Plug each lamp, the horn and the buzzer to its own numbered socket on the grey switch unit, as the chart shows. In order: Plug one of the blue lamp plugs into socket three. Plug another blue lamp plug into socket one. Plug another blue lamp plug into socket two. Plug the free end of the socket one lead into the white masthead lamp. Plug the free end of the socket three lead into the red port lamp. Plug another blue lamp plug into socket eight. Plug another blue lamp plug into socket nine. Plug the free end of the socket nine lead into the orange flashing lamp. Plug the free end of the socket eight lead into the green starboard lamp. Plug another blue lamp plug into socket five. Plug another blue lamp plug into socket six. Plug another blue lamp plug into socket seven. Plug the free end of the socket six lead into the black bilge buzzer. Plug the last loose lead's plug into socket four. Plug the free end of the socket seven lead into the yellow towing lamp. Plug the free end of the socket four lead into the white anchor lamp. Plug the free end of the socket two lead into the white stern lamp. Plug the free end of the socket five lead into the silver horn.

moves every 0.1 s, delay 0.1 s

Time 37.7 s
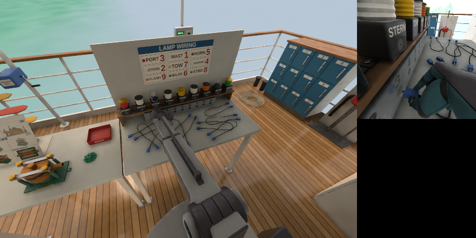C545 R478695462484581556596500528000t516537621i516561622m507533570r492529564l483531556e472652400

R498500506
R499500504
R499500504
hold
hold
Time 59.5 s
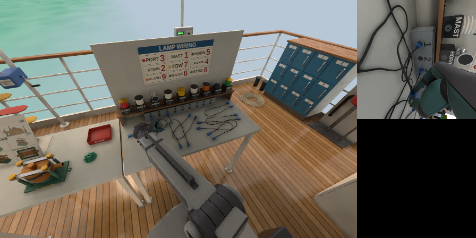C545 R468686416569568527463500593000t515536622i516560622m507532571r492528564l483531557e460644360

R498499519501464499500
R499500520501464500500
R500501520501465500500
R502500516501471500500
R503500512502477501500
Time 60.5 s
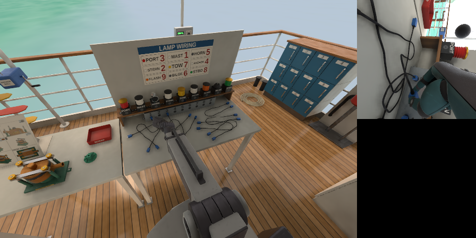C545 R466686431515564576402501519000t515536622i516560622m507533570r493528564l483531556e494645367

R503507511500474501500
R503509516501469501500
R501510520501472501500
R498511522501479502500
R497510519500488501500
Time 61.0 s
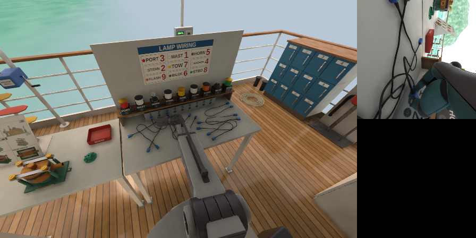C545 R465690438478562576404501472000t515536622i516560622m507533570r493528564l483531556e507649384

R497508514
R498504507
hold
R500500501
hold
R500501501
R500503507498499500500
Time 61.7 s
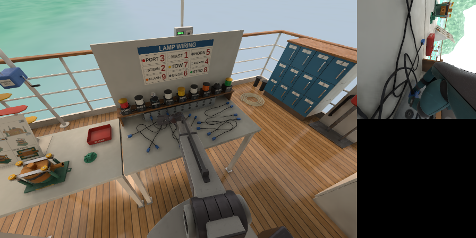C545 R464692443473561574406500465000t515536622i516560622m507533570r493528564l483531556e508653394

R500505514496498499500
R500506519495498498500
R499505519495498498500
R498504518495498498500
R497503518495499498500
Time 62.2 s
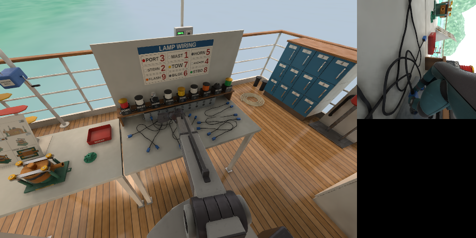C545 R464695450472567568407500462000t515536622i516560622m507533570r493528564l483531556e507653404

R497501514496499499500
R497500510
R498500507
R498500506
R499500504
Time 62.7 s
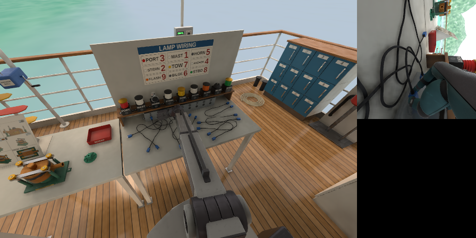C545 R462696456472571565408500461000t515536622i516560622m507533570r493528564l483531556e506653413

R499500503
hold
hold
hold
hold
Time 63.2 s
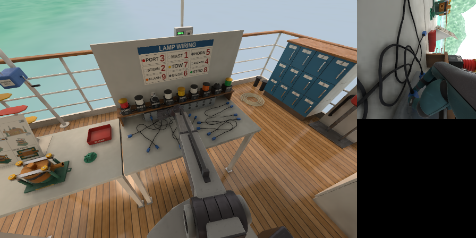C545 R462695457472571565408500461000t516536622i516560622m507533570r493528564l483531556e505653414

R500501503
R500501505
R500501506
R500501506
R499501507
R499501508
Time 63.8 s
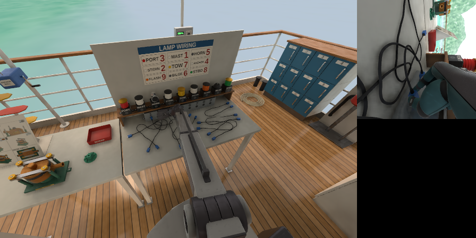C545 R462695458472571565408499461000t516537622i516561622m507533570r493528564l483531556e505653415

R498501508
R498502509
R498502510
R498502509
R498502508t504537478i508461481
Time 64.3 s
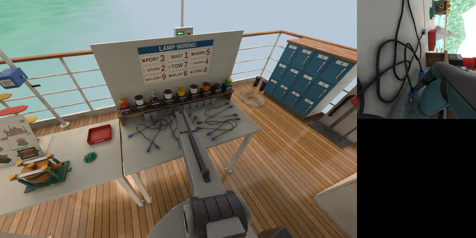C545 R461695460472571565408499460000t518538621i516562622m507533570r493528564l483531556e505653417

R498503507
R499503504
R500503502
R501503500
R501503499
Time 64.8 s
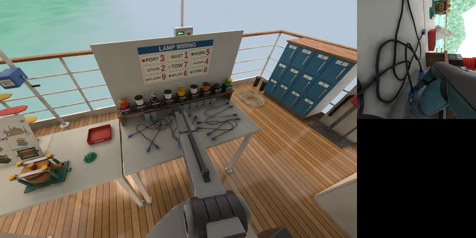C545 R461695459472571565408499461000t517538621i516562622m507533570r493528564l483531556e505653416

hold
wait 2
R500501501t503520491i504478493r500500499
Rt501500500i500499500r500500501l500500501
R500501501t500499500i500501500r499500500l499500500
R500500500r500500499l500500499
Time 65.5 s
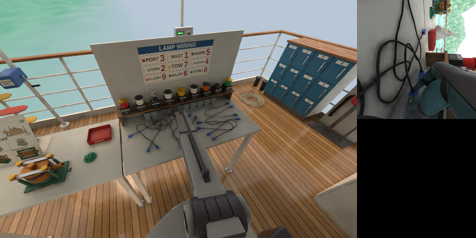C545 R461695459472571565408499461000t517536622i517563622m507533570r493528564l483531557e505653415

R500494495t499500499i499500500r500500499l501500500
R500487488499501499500t500500499i500501500l501500500
R494480481493507497500t500496499i499504500m500500501r500500501l500500501
R487477476487513496500t499490500i499508501m500502505r500499505l500500506
R481479476481518495500t499489500i499508500m500501510r499501509l500499508
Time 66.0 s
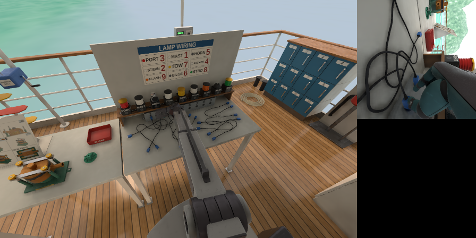C545 R460689452478576562405500467001t516534621i515566623m507533571r493528564l483531556e503647410

R479483478478521495500t499493501i500504500m499502512r499501507l500500506
R479487480476522497500r499501505l500501508
R479489482475522499500i500499500m500501503r500501503
R479492484475523502500m500501503r500501503l500501506
R480494487475524504500m500501503r500501502l500501502
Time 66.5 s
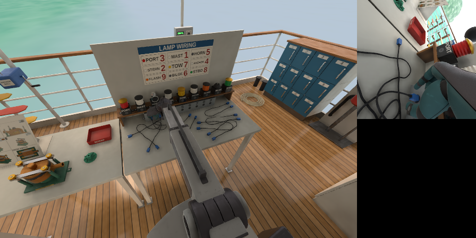C545 R450682440501596529400500505014t515525622i515571623m506535583r492530575l482531567e487633404

R479495489475523506500r499501502l500501502
R479496492476523507500m500501502l500501502
R479499494477523510500r500501501
R478501494477523512500
R477502494478523514500
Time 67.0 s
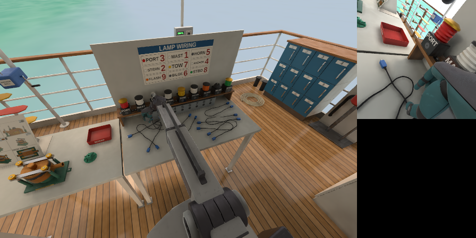C545 R439681433491599485412499547014t515525622i515571623m506536586r491531578l482532570e479630407

R477504494480523515500
R478507491482523516500
R478509488484522517500
R478511486488517515500
R480513486493511510500
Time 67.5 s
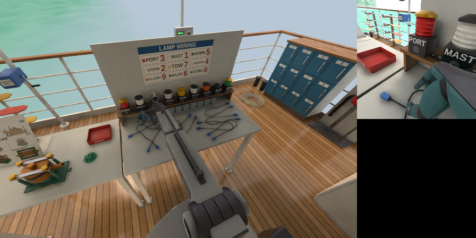C545 R425683427455582464437500578014t515525622i515571623m506536586r492531578l482532570e477640403

R485512489497506505500
R491509494
R496505498
hold
R500500500
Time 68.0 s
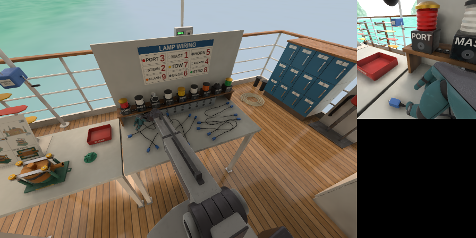C545 R419688423447577464444500583014t515525622i515571623m506536586r492531578l482532570e474647397

hold
R499501500
R493506496
R486513490
R481520487
R480524486
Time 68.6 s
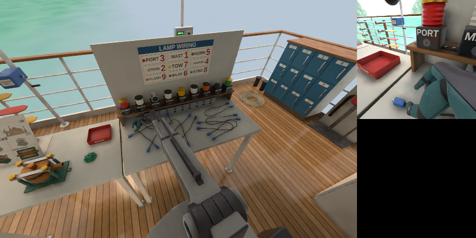C545 R415691420447577464443500582014t515525622i515571623m506536586r492531578l482532570e471650395

R483524488500499500500
R489521492
R494515496
R498509499
R500504500
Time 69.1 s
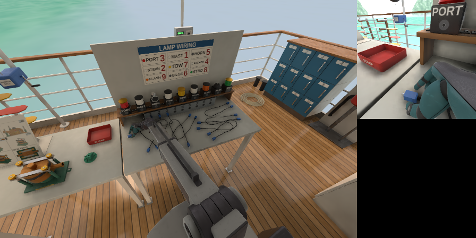C545 R408702415448577463443500582014t515525622i515571623m506536586r492531578l482532570e465659391

hold
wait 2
Rt500504500i501493500
Rt500506500i501492499
hold
Rt500505500i500496500
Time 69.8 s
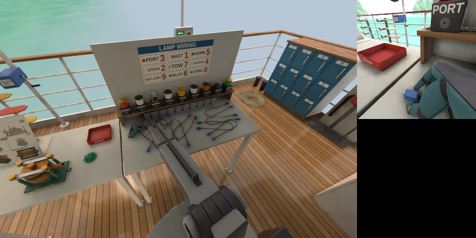C545 R408702415448577463443500582009t515528622i516566623m506536586r492531578l482532570e465660391

Rt500505500i499500500
Rt500505500i500501500
Rt500505500i500498500
Rt500505499i501496499
Rt500501499i500499500
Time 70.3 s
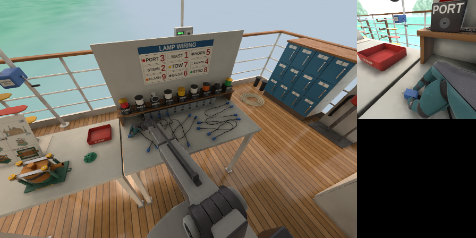C545 R408702415448577463443500582001t515534622i516564622m506536586r492531578l482532570e465660391

Rt501515493i502485496m500499498r500499498l501500499
Rt504528485i505471489m500498496r500499496l501499496
Rt506537478i508461481m500498496
Rt506535480m500498496r500499496l502499496
Rm500498496r500499496l502500496
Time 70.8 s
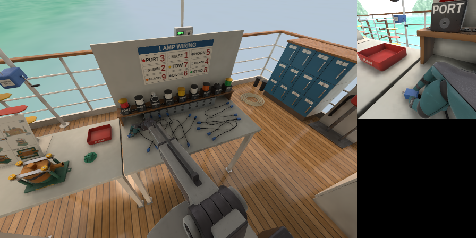C545 R408702415448577463443500582000t515537621i516562622m506535583r492531575l482531567e465660391

R501496501m500499496r500499496l501500496
R502488502m500499496r500499496l501499496
R505479504500505501500m500499496r500499496l500499496
R509472506500515501500m500499496r500499496l500500496
R514470508500524500500m500499496r500499496
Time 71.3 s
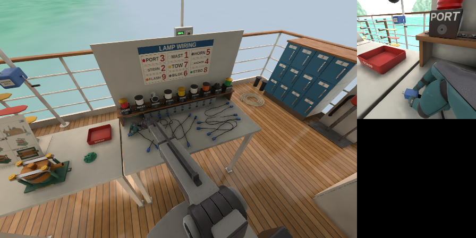C545 R409698415446577465445500583000t515537621i516561622m507533578r492529570l484530561e466656390

R516473509500530499500m500499496r500499496
R516478509500533499500m500499496r500500496l500500499
R515481507500534500500
R515482506501534500500m500500497
R514482506501534500500
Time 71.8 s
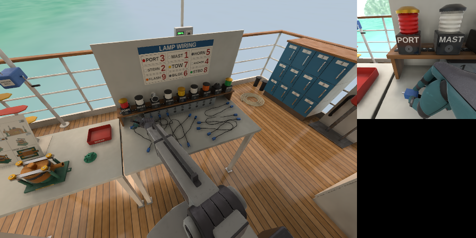C545 R416685421436577496495501600000t515537621i516561622m507532572r492528565l483531557e466644375

R514483507501534499500m500501498r500501498
R514483507500535499500
R515482507501536499500
R516482507501537499500
R516481508501536499500
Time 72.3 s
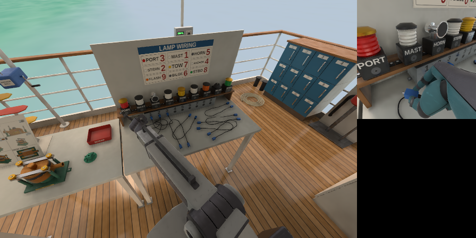C545 R425676425446577534554501584000t515537621i516561622m507533570r492529564l483531557e455636365

R517481511500535499500
R515484516500532499500
R510491521500525499500
R505497523500516499500
R501502519
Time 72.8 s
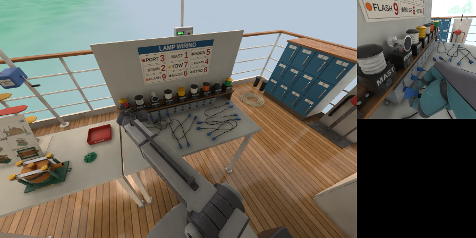C545 R434667432474578557591500541000t515537621i516561622m507533570r492529564l483531557e440630372

R499504512500502500500
R499502506
hold
hold
hold
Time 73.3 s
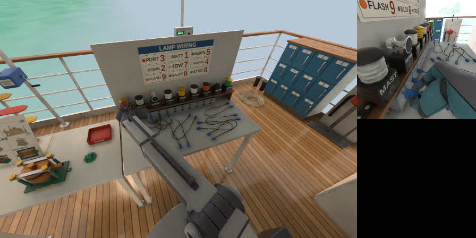C545 R433668438478578559594500535000t515537621i516561622m507533570r492529564l483531557e437630378

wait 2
R498501505501504500500
R495502509502507501500
R494503512503508501500
R494502511502508501500
R496501510501505500500
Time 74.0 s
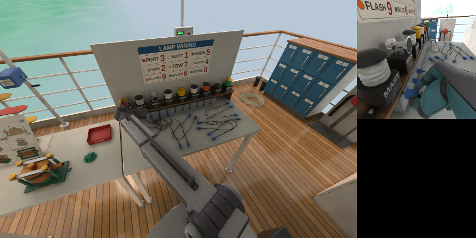C545 R432669441482576563596500527000t515537621i516561622m507533570r492529564l483531557e432632381

R497500509
R499500507
R499500506
R499500505
hold
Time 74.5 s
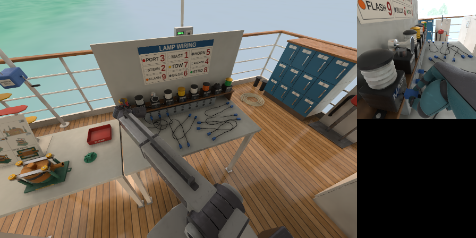C545 R430669445485575564597500523000t515537621i516561622m507533570r492529564l483531557e429632386

hold
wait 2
R499501503
R498501504
R498501505
R497501506
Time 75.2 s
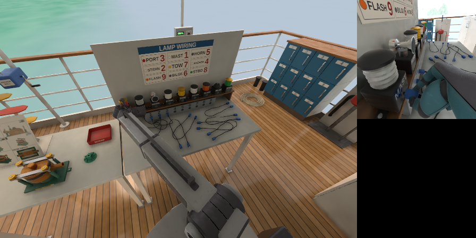C545 R430669446485575564597500523000t514537621i516561622m507533570r492529564l483531557e428632387

R497501507t508534480
R497501507
R497501508
R497502509
R496502510t507534480
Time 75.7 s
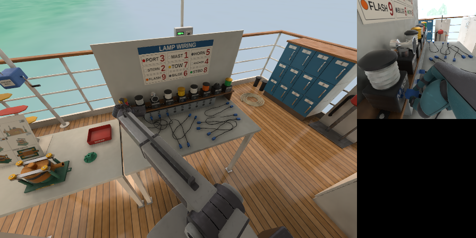C545 R429668447486575564597500523000t514538621i516562622m507533570r492529564l483531557e427632388

R496502510
R497501508
R498501506
R499501504
R500501501
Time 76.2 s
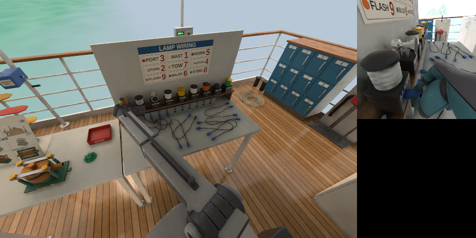C545 R429669448486576564597500522000t512539620i516563622m507533570r492529564l483531557e427632389

R500501500
R501501499
hold
hold
Rt504527486i505470488
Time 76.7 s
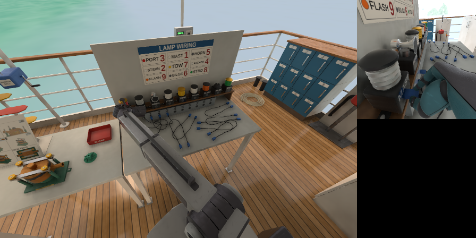C545 R429669447485575564597500523000t514538621i516562622m507533570r492529564l483531557e428633388

R500500501t501510496i501489497
Rt500499500i499500500r500500501
R501498500i499500500r499500500
R503492495t500499500i501500500r500500499
R506485488t500499500i501500500r500500499
R511481474500498500500t500498499i500502500
R516481463500494500500t501492500i499507500m500500504r500500503l500500503
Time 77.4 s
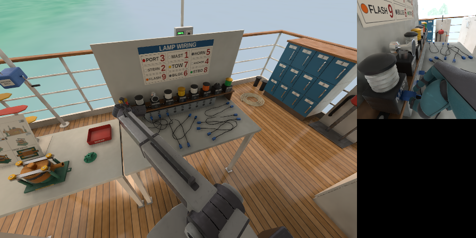C545 R430666444485575564597500523000t513536621i516564623m507533570r492529565l483531557e429630385

R518487464500483500500t501489500i499508500m500501507r499501506l500500505
R517495473499471500500t501491501i499505500m500502512l500501510
R515501480499464500500t501495501m500502507l500501506
R512503483499462500500i500499500r500501503
R510505487499462500500m500501503r500501503l500501502
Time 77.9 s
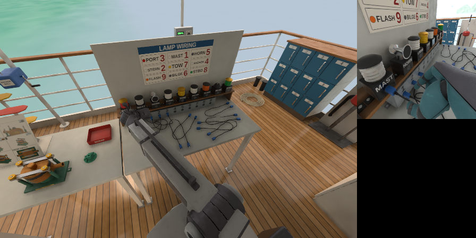C545 R437661428463576553582500557013t514525621i515572623m507534580r492530571l482531564e452625365

R508507490500462501500l500501503
R508508493500462501500m500501503r499501503
R508509494500463500500m499501503r499501503l500501502
R509510493500464500500m499501503r500500502l500501502
R509511491499465500500
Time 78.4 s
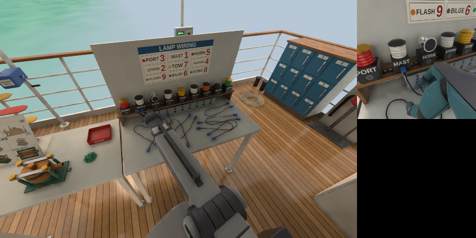C545 R440665421438576517527500596013t515525622i515571623m507535583r491532576l482532567e480627363

R510512489499464500500m500501502r500500501
R509514488499462501500r500500501l500500503
R508514488499461501500
R508514489499462501500m500500501l500500501
R508516490499461501500l500500501
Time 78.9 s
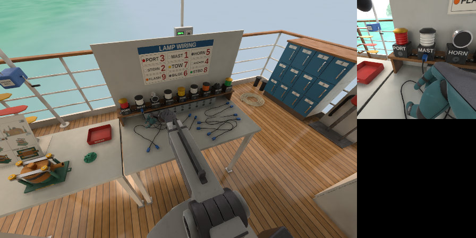C545 R445671412441577475462500592014t515525622i515571623m506536586r491532578l482533570e496633376

R507517490499461501500
R506518490499462500500
R506519488499463500500
R506520487499469500500
R504520487499476500500
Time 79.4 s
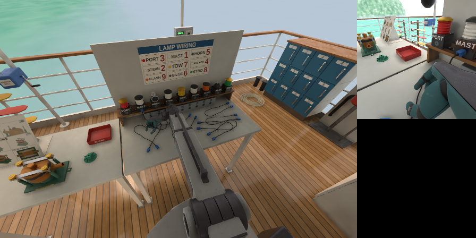C545 R450680404469577444412499548014t515525622i515571623m506536587r491532578l481532571e498641398

R502517488499486500500
R500513491499494499500
R500507495
hold
R500500500500500500500
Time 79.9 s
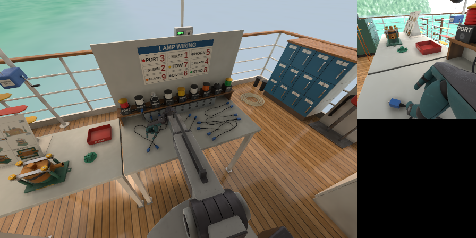C545 R451687398483577438404500527014t515525622i515571623m506536587r491532578l481532571e494647401

hold
R500501500
R498506494500499500500
R496512486500498500500
R494519479500497500500
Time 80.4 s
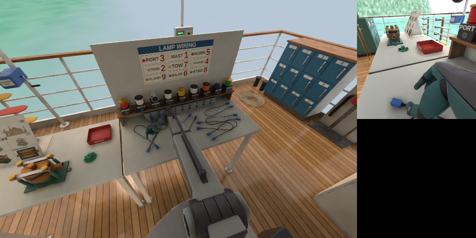C545 R451689396483577438403500526014t515525622i515571623m506536587r491532578l481532571e494648400

R494524476500497500500
R494524479500497500500
R496522485
R498516492500499500500
R499510497
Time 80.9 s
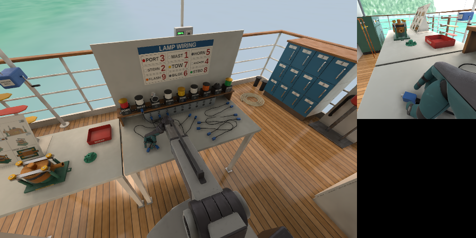C545 R448701386486577437402500522014t515525622i515571623m506536587r491532578l481532571e491657392

R500505500
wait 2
Rt501501500i500501500
Rt501504500i500498500
Rt500505500i500497500
hold
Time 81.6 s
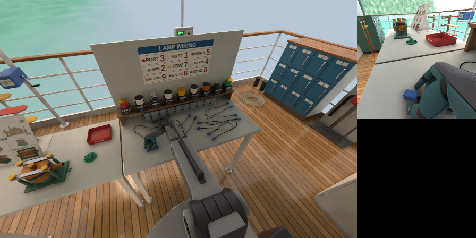C545 R448703385486577437402500521013t515526622i515571623m506536587r491532578l481532571e491660391

Rt500504500i500497500
Rt500504500i500497500
Rt500504500i500496500
Rt500504500i501496499
Rt500504500i501495499
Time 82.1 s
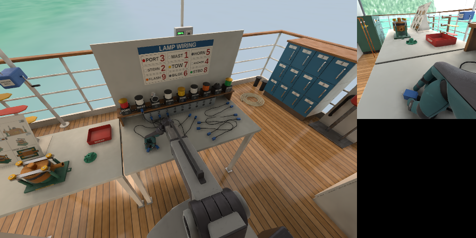C545 R448703385486577437402500521004t515532622i515566623m506536587r491532578l481532571e491660391

Rt500504500i500498500
Rt500503499i499502500l501500500
Rt502517492i502486496m500499497r500499497l501499498
Rt504529484i505470489m500498496r500499496l502499496
Rt505533480i507463483m500498496r500499496
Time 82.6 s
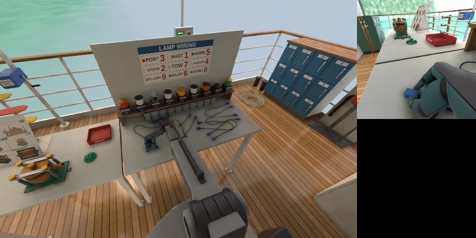C545 R448703385486577437402500521000t516537621i515564622m506536587r491531578l482532570e491660391

Rt504531482m500498496r500499496l502499496
Rt504531482i506463483m501498496r500499496l502499496
Rm501498496r500499496
R499494501m500499496r500499496l501499496
R498486503m500499496r500499496l500499496
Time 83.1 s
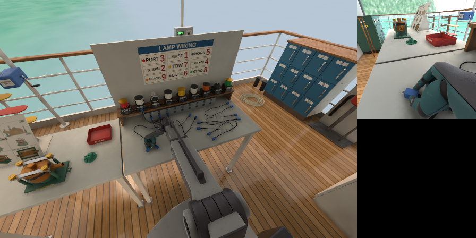C545 R448703385486577437402500521000t515538621i516563622m507533581r492530573l484530563e491660391

R495478507500508500500m500499496r500499496l500500497
R490472512500518500500m500499496r500499496l500500498
R488472515500526500500m500499496r500499496l501501498
R486475516500531500500
R486479516500534500500m500500496r500500496l500501499
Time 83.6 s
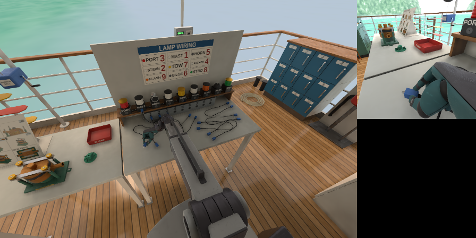C545 R444691390473577442409500542000t515538621i516563622m507532575r492528568l483530559e492650387

R486482516501535501500
R485484516501535501500
R484485517501535500500
R483486518501535499500
R482487518501535500500
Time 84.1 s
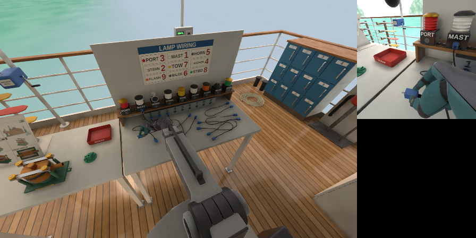C545 R434682399445577468451501587000t515538621i516563622m507532571r492528565l483531557e489641370

R483488516501534500500
R484488513501532500500
R484488509501531500500
R485488507501532500500
R486488506501533500500t507531482m500500499r500501498l501500500
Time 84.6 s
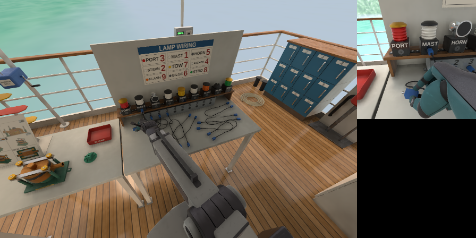C545 R426675407437577504508502600000t514538621i517562622m507532571r492528565l483531557e472635357

R485487508502534499500
R483487511501535499500
R480488514501536500500
R478489517501536500500
R477492520501535499500
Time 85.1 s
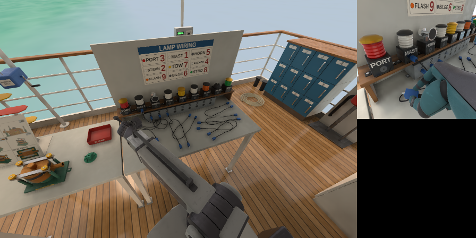C545 R418669413451577540564501576000t514538621i517562622m507532570r492529564l483531556e445631353

R477495523500532499500
R479499525500525499500
R484503524500516499500
R490505519500507500500
R495504512500502500500t508531482
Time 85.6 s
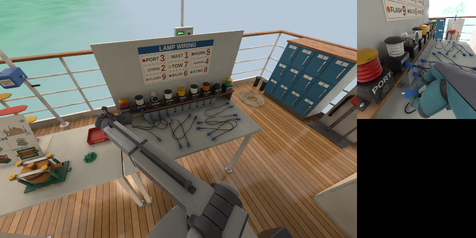C545 R408667424477578559593500537000t514538621i517562622m507532570r492529564l483531556e415630367

R499502506
hold
hold
R497501505501504501500
R494502510502507501500
